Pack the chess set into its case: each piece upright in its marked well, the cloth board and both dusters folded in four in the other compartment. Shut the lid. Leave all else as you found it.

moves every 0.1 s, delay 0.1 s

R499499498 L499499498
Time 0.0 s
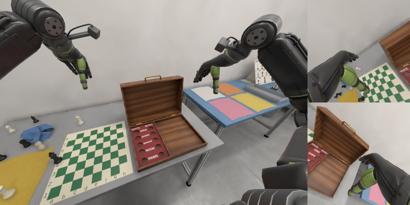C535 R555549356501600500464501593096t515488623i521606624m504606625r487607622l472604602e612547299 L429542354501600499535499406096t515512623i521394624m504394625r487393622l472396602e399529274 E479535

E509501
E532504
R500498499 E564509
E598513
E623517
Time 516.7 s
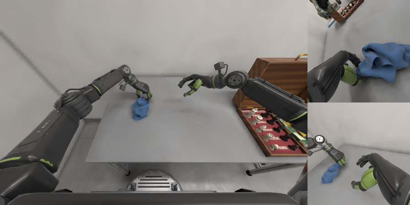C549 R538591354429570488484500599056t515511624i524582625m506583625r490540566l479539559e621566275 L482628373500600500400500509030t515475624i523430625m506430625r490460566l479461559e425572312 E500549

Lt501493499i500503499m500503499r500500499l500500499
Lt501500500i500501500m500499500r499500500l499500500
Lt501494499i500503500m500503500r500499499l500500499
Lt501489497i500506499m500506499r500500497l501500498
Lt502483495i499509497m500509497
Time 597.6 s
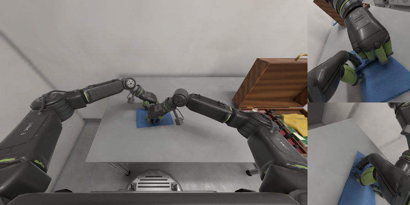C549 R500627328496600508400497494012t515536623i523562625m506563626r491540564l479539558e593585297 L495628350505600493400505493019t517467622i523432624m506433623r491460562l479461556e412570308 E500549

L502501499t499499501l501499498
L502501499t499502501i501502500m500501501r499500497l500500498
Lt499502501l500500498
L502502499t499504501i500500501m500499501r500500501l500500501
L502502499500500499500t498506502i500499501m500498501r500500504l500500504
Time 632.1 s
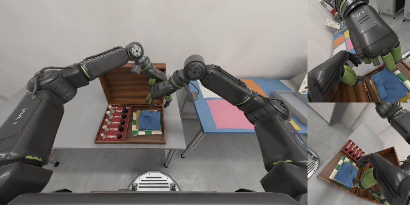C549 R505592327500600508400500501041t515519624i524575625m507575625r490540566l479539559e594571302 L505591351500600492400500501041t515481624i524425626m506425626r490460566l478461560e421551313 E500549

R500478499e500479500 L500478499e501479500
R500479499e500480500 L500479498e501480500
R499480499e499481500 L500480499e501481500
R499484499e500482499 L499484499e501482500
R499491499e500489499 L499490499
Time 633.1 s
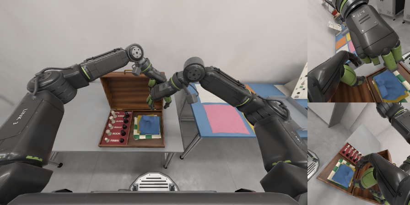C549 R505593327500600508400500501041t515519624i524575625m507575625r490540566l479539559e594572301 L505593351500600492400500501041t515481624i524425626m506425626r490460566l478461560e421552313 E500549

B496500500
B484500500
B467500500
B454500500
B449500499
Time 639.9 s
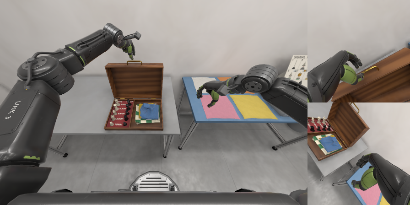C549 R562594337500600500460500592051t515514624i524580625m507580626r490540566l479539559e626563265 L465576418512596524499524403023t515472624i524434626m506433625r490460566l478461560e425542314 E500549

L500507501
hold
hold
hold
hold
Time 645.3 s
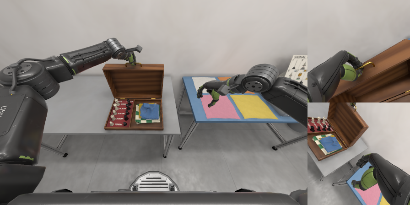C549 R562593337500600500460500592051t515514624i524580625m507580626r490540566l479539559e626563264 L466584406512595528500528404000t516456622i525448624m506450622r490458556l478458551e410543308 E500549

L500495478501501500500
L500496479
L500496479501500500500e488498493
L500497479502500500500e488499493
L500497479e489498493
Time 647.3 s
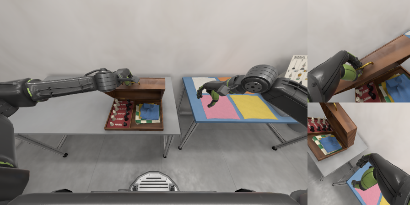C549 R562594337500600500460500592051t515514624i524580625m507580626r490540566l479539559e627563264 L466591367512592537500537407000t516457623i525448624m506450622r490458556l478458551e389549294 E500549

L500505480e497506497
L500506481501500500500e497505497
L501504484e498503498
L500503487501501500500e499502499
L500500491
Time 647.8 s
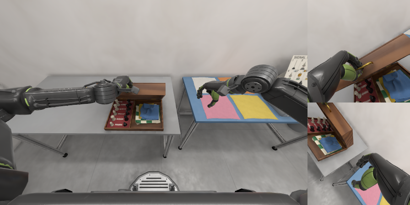C549 R562594337500600500460500592051t515514624i524580625m507580626r490540566l479539559e627563264 L466596359512592538500539408000t516457623i525448624m506450622r490458556l478458551e387551292 E500549

hold
Lt503481492i495512495m499506497r500499500
hold
hold
L500498494
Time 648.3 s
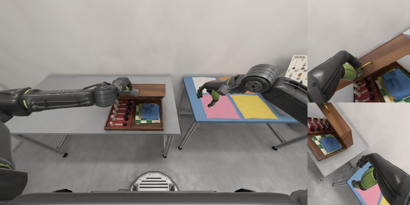C549 R562593337500600500460500592051t515514624i524580625m507580626r490540566l479539559e626562264 L466596358512591539500539408000t515456623i522447625m505450623r490457556l478458551e386551292 E500549

L499501491
L499504487501500500500
L499506484
L499507483
L499508483501500501500t503482492i498514494m500507497
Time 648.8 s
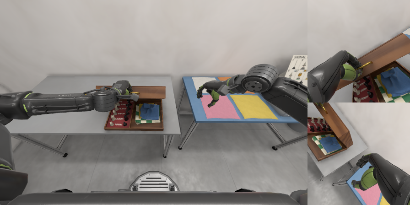C549 R562593337500600500460500592051t515514624i524580625m507580626r490540566l479539559e626562264 L465599353512591540500540408000t515456623i522447625m505450623r490457556l478458551e385554290 E500549

L499509483
L499510483501500500500
L499510483
L499510483501500500500
L499511484t502481491e500508498
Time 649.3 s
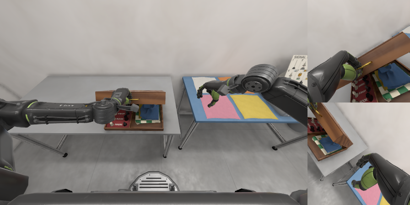C549 R562593337500600500460500592051t515514624i524580625m507580626r490540566l479539559e626562264 L465605347512590542500542409000t515456623i522447625m505451623r490457556l478458551e384559289 E500549

L499511484501500500500e500508498
L499512485e501509498
L499512485501501501500e502509498
L499513485501501501500e501509498
L500513485501500500500e502510499
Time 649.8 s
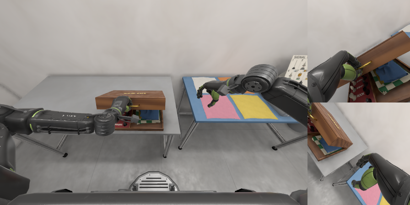C549 R562594337500600500460500592051t515514624i524580625m507580626r490540566l479539559e626563264 L465613341512589544499544410000t515456623i522447625m505451623r490457556l478458551e384564288 E500549

L500514485e503511499
L500513487501501500500e502510498
L499514487e502510497
L499515487e502511497
L500515487501500501500e503512498
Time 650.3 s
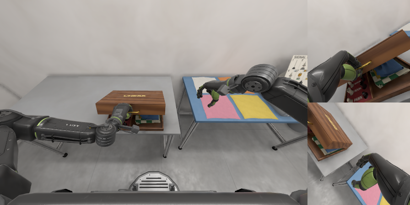C549 R562593337500600500460500592051t515514624i524580625m507580626r490540566l479539559e626563265 L465620336513588546500546411000t515456623i522448625m505451623r490457556l478458551e385569287 E500549

L500516487e505512499
L500516488t501482492m500506496e504510499
L500516488500501500500e503511497
L500516489501500500500e503512498
L500517490e504511499
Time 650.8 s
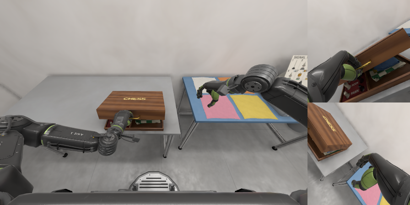C549 R562594337500600500460500592051t515514624i524580625m507580626r490540566l479539559e626563265 L465629332512587548500548412000t515456623i522448625m506451623r490457556l478458551e386575286 E500549

L500517490501501500500e504510498
L500517491501501501500e505511498
L500517491e506512498
L499517491500500500500e506511498
L499518492501500500500t503480491e505511498
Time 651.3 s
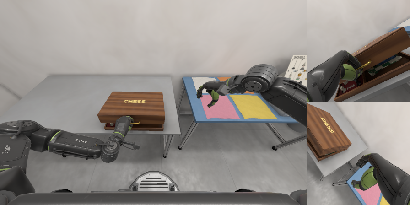C549 R562594338500600500460500592051t515514624i524580625m507580626r490540566l479539559e626563265 L465637329512586549500550413000t515456623i522448625m506451623r490457556l478458551e388581285 E500549

L500517493e506511499
L500514493i499511495e505509499
L500510495e504506499
L500505496500501501500i498512495e503503500
Le502502501
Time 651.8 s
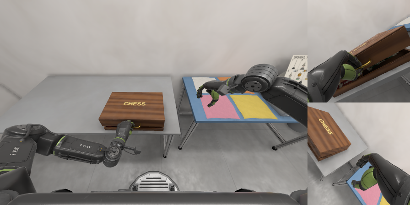C549 R562593338500600500460500592051t515514624i524580625m507580626r490540566l479539559e626563265 L465645327512585551500551414000t516455623i524448625m506451622r490457556l478458551e390584285 E500549

L500500497
L500500497500500500500
hold
hold
L500500497
L500502497
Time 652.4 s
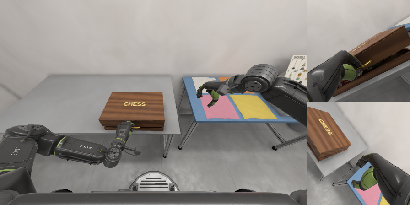C549 R562593338500600500460500592051t515514624i524580625m507580626r490540566l479539559e626563265 L465645327512585551500551414000t516455623i523448625m506451622r490457556l478458551e390584285 E500549

L500504496
L500506496
L500506496
L500506496501500500500
L500505496
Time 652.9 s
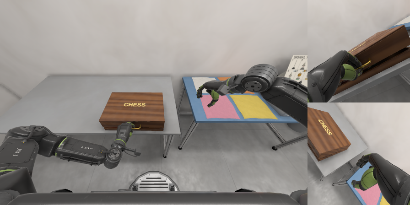C549 R562593338500600500460500592051t515514624i524580625m507580626r490540566l479539559e626563265 L465647327512585551500552414000t516455623i523448625m506451622r490457556l478458551e390586284 E500549

L500503497500501501500
L500503497
L500503497
L500503497
L500503497
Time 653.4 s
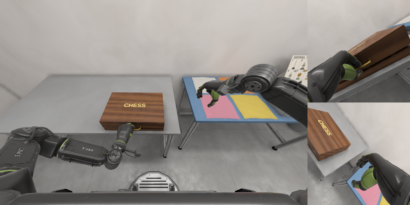C549 R562593338500600500460500592051t515514624i524580625m507580626r490540566l479539559e626563265 L465649327512585552499552415000t516455623i523448625m506452622r490457556l478458551e391587284 E500549

L500503497
L500502498
L500501498
L500501498t503481491i497514494
hold
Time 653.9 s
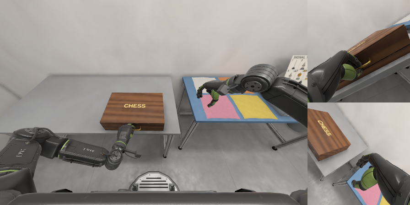C549 R562593338500600500460500592051t515514624i524580625m507580626r490540566l479539559e626563265 L465651326512585552499552415000t516455623i523448625m506452622r490457556l478458551e391588284 E500549

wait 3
L500500498
L500501498
hold
L500501498499500500500
Li495515493m500505497
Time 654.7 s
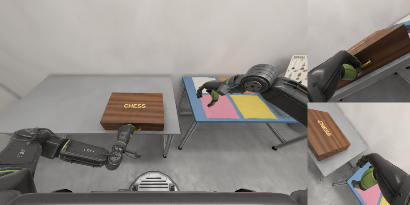C549 R562593338500600500460500592051t515514624i524580625m507580626r490540566l479539559e626563265 L465651327512584552500553415000t516455623i524448625m506452622r490457556l478458551e391588284 E500549

hold
Lt502481491
L499502499t502485493i501512495m499504498
Lt501495498i501505498m500501499
Lt500501500i501499500m500499500
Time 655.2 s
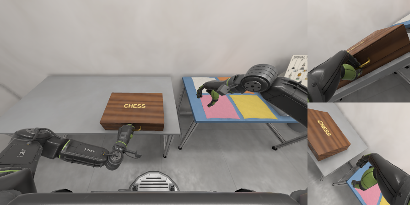C549 R562593338500600500460500592051t515514624i524580625m507580626r490540566l479539559e626563266 L465652327512585552500552415000t516455623i521446626m506451623r490457556l478458551e391589284 E500549

Lt500502500i499498500m500498500
Lm500498500
hold
Lt499502500i499499499m500496500
L499499499m501496500
L499498499t499502500i500499500m501495501
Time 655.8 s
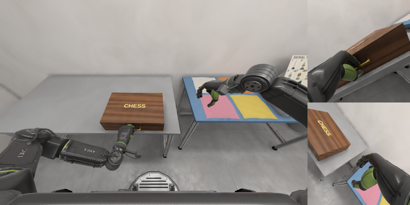C549 R562593338500600500460500592051t515514624i524580625m507580626r490540566l479539559e626563266 L465653326512585552499552415000t516458623i519443625m506449622r490457556l478458551e391589284 E500549

Lm501495501
Lt499504500i501497500m501491502r500501502l500501501
L500498500t499506501i502497500m500489503r500503503l500502504
Lt499506501m500487504r500502506l501503504
Lt500505501i502499500m500488504r500500504l501501505
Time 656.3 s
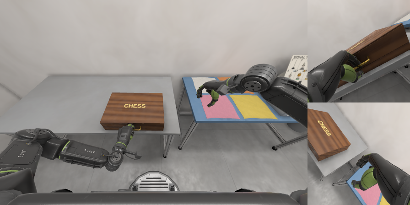C549 R562593338500600500460500592051t515514624i524580625m507580626r490540566l479539559e626563266 L465653326512585552499552415008t515464623i521440625m506442624r490460560l478460554e391589284 E500549

Lt500505501i502497500m500487503r500500503
L499497502m500487502r500500502l500500503
Lm500487502r500500502e501496504
Lm500487502r500500502l500500502
Lt500501500m500488503r500500502
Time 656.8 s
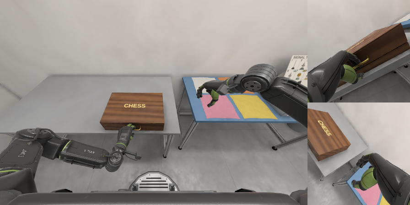C549 R562593338500600500460500592051t515514624i524580625m507580626r490540566l479539559e626563266 L465653325512585551499552414017t515469624i523436625m506438624r490459564l478461558e392589285 E500549

Ll501500501
Lm500488503r500500501
hold
Lm500488503
L499496504
L498494503
L498492502t500501500m500487503
L498490499
L498488497m500487503
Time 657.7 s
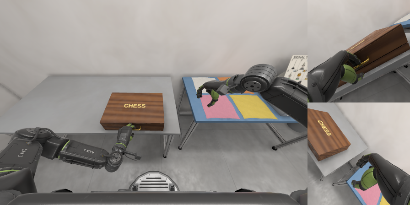C549 R562594338500600500460500592051t515514624i524580625m507580626r490540566l479539559e626563266 L465651324512585551499551414019t515470624i524436626m506436625r490459566l479461560e391588284 E500549

L498487496
L498487495t500501500i500502499
L498488495i500502499m500494501
L498488494m500499500
L498491494m500504499
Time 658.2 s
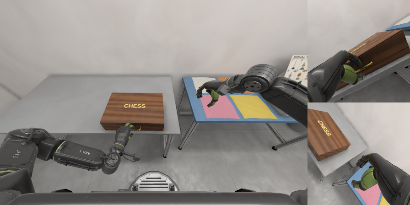C549 R562593338500600500460500592051t515514624i524580625m507580626r490540566l479539559e626563266 L464646322512585552499552415025t515471624i524436625m506425628r490459566l479461560e388586282 E500549

L499493496m500509498
Lm500508498
hold
Lm500503499
hold
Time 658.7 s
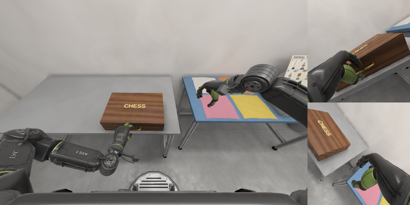C549 R562594338500600500460500592051t515514624i524580625m507580626r490540566l479539559e626563265 L464644321512585552499552415020t515471624i524436625m506436625r490459566l479461560e388586282 E500549

Lm500501500
hold
hold
L500500499
hold
L500499499
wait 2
L498493500499501500500t500503500i500497500m500497500
L495486502496501501500t500506500i500493500m500493500e492484502
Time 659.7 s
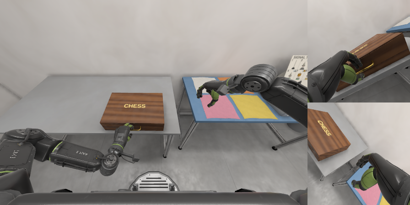C549 R562594338500600500460500592051t515514624i524580625m507580626r490540566l479539559e626563265 L464644321512585551499552414021t515471624i524436625m506436625r490459566l479461560e387585282 E500549

L492479504494502501500t500507500i500492500m500492500e487475501
L491474505492503501500m500495500e483470497
L490471505491503501500t500508500i500492500m500493500e482467494
L490471505491504501500t500506500i500495500m500495500
L488474506492504502500t500510500i500491500m500491500
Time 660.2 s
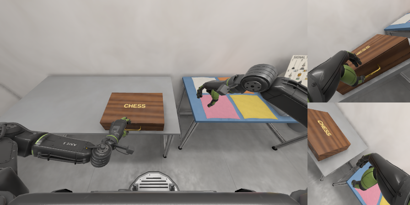C549 R562593338500600500460500592051t515514624i524580625m507580626r490540566l479539559e626563265 L460631323513591539494540408042t515481624i524424625m506425625r490459566l479461560e379569280 E500549

L485477508492504502500t500505500i500496500m500496500
L481479510493504502500t500510500i500490500m500490500
L479481510494505502500t500504500i500496500m500496500
L477483511494505503500t500511500i500489500m500489500
L477483511493505503500t501505500i500496500m500496500
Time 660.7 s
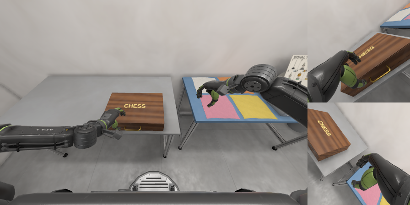C549 R562594338500600500460500592051t515514624i524580625m507580626r490540566l479539559e626563265 L451621328512596525485527405063t514492624i524414625m506414625r490459566l479461560e371556269 E500549

L478482512493505502500t501511500i500489500m500489500
L478482512494505502500t500505500i500495500m500495500
L478483511494505503500t500511499i500492500m500489499
L479484510494504503500t500506500i500495500m500494500
L483486508495504502500t500508499i500492499m500492500
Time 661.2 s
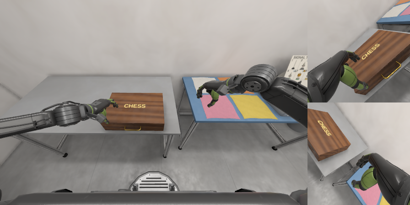C549 R562594338500600500460500592051t515514624i524580625m507580626r490540566l479539559e626563266 L439612334509599513475515404092t515507624i524400625m506400625r490459566l479461560e367549260 E500549

L488490506497503501500m500495500
L494494503
L498498500499500500500
hold
L500499499
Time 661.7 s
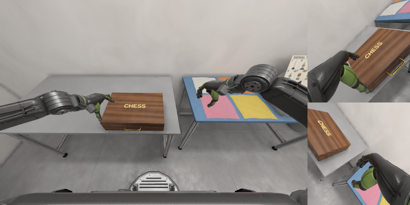C549 R562594338500600500460500592051t515514624i524580625m507580626r490540566l479539559e626563265 L434609336508599508472510405096t515512623i524394624m506394625r490459566l479461560e367548259 E500549

hold
hold
hold
hold
hold
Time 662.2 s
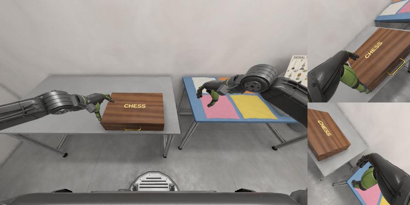C549 R562594338500600500460500592051t515514624i524580625m507580626r490540566l479539559e626563265 L434609336508599508472510405096t515512623i524394624m506394625r490459566l479461560e367548259 E500549

hold
hold
hold
hold
hold
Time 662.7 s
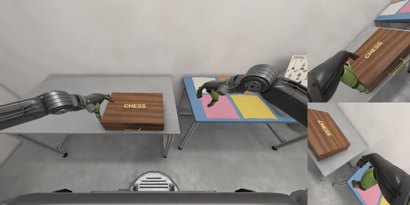C549 R562594338500600500460500592051t515514624i524580625m507580626r490540566l479539559e626563265 L434609336508599508472510405096t515512623i524394624m506394625r490459566l479461560e367548259 E500549

done
